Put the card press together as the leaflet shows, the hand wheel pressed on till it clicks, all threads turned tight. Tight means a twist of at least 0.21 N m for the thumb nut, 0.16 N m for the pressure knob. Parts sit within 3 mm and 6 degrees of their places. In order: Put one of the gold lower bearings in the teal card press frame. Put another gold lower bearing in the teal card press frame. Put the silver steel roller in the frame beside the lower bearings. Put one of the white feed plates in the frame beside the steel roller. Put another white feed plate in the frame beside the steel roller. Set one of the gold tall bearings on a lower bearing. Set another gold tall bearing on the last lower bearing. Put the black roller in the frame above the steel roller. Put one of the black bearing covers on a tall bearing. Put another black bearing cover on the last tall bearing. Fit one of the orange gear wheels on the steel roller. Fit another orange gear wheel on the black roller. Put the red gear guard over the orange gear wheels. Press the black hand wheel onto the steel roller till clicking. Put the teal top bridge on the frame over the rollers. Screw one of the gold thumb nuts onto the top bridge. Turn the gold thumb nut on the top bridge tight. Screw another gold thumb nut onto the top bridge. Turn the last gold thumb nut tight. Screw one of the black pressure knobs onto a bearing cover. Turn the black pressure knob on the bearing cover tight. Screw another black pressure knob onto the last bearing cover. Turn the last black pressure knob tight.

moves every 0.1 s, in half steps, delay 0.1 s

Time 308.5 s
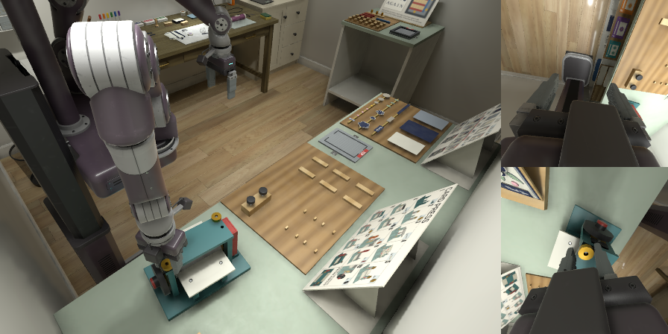C543 R460673340502600499401502513037e458545343 L482637485500600500570500429094e424543474

R498498501500398500500
R498498501498400501500
R498498501498400501500
R498496501498400501500
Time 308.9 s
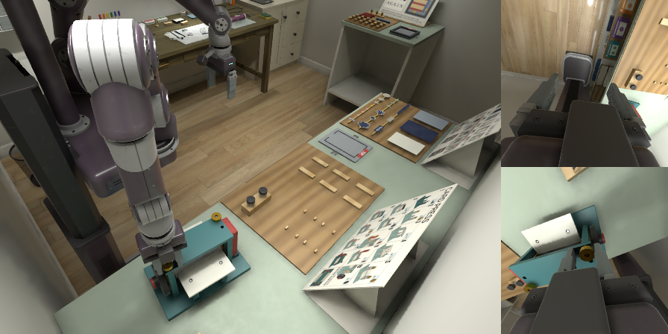C543 R460673340502600500421501439037e457546347 L482636485500600500570500429094e424543474

R497498500498398501500
R497498500498400501500
R497498500498400501500
R497498500498400501500
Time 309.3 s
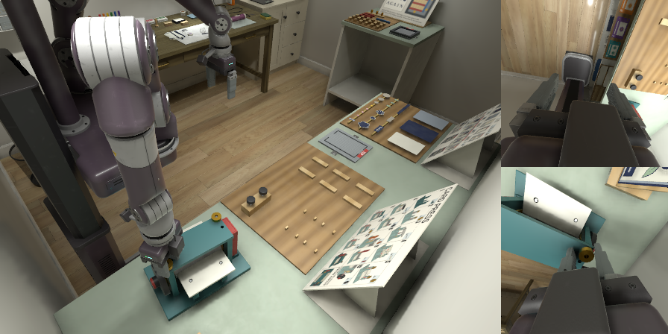C543 R460673340502600500488500401037e456546349 L482637485500600500570500429094e424543474

R498498501498402501500
R498498501498402501500
R497498500498400501500
R497498500498400501500
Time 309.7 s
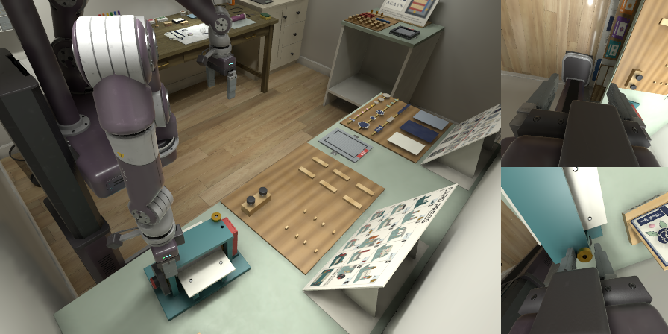C543 R460673340501600500561499421037e456546349 L482637485500600500570500429094e424543474

R500498500498400501500
R500498500498398501500
R497498500498402501500
R497498500498402501500
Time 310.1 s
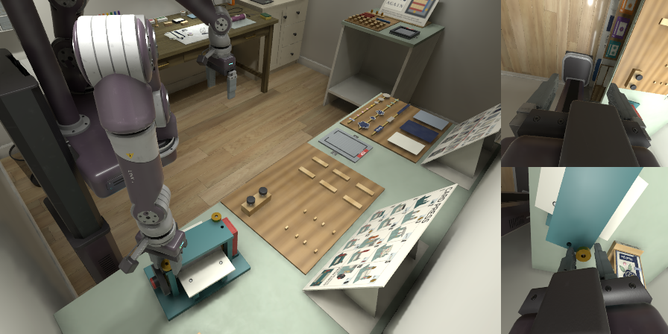C543 R460673340501600499599499488037e456546350 L482637485500600500570500429094e424543474

R500498500498400501500
R500498500498398501500
R500498500498400501500
R498498501498408501500
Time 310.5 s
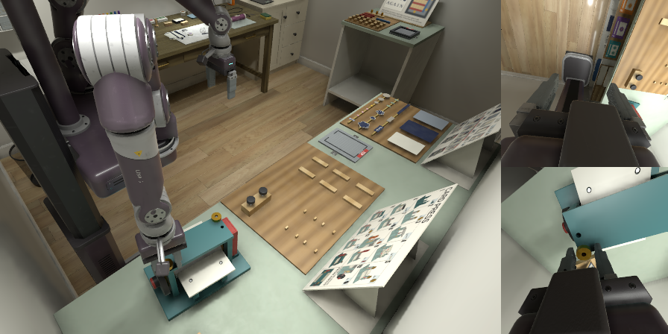C543 R460673340502600499573499569037e456546351 L482637485500600500570500429094e424543474

R498498501500444500500
R498498501500484500500
hold
hold
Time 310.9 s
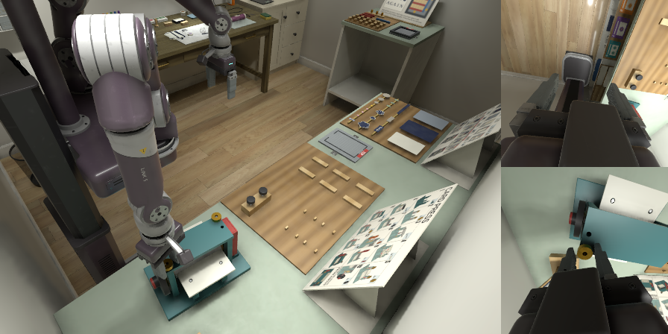C543 R460673340502600499553500585037e456546351 L482637485500600500570500429094e424543474

R498500501500500500500
R498500501500500500463
hold
R498498501500508500500
R497498500500544500500
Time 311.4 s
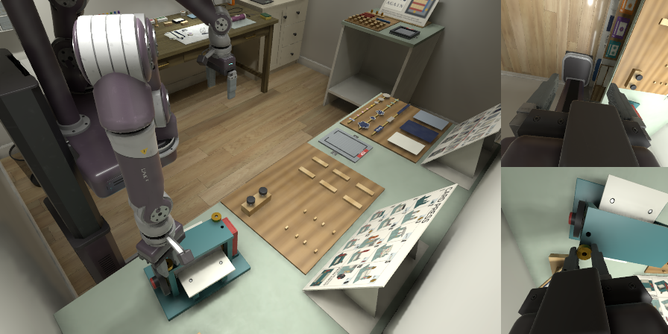C543 R460673340502600500553499585026e456546350 L482637485500600500570500429094e424543474

R497498502502584499500
R497498502502600499500
R498498504502604499500
R499498506500602497500
